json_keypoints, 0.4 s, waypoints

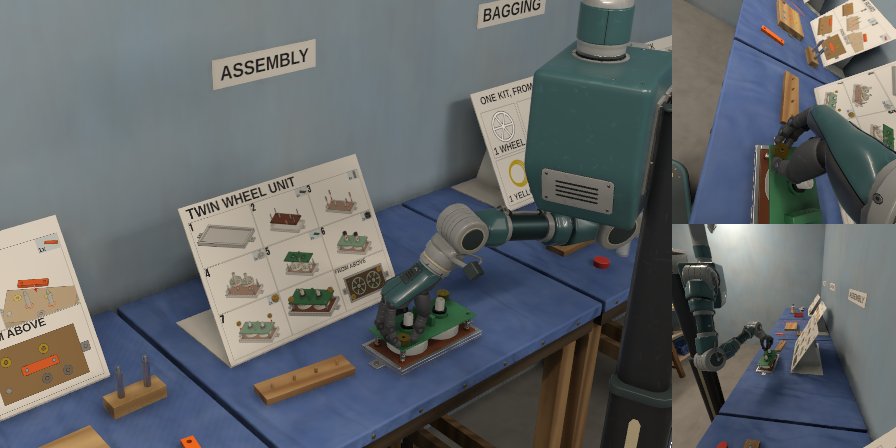R 317 42 67, -1 0 -100, 71 71 0, 18, tips 15 29 124, 24 62 126, 6 63 125, -10 42 58, -22 41 52. Base. Camera -258 1300 980, 44 -78 -45, -87 -50 1
{"arm": {"points": [317.6, 41.1, 187.3, 303.2, 28.3, 67.3, 330.2, 55.1, 67.2], "thumb": [14.5, 29.3, 124.2], "index": [23.7, 61.9, 125.6], "middle": [6.1, 62.8, 125.5], "ring": [-10.1, 41.5, 57.5], "little": [-21.6, 40.9, 52.2]}, "base": [0.0, 0.0, 0.000]}

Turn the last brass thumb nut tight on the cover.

{"arm": {"points": [316.9, 42.5, 187.1, 304.2, 25.9, 67.1, 329.9, 58.8, 67.1], "thumb": [14.5, 27.8, 124.3], "index": [23.9, 63.2, 125.6], "middle": [6.1, 65.2, 125.7], "ring": [-10.1, 40.8, 58.4], "little": [-20.8, 40.1, 53.0]}, "base": [-0.1, 0.1, 0.000]}
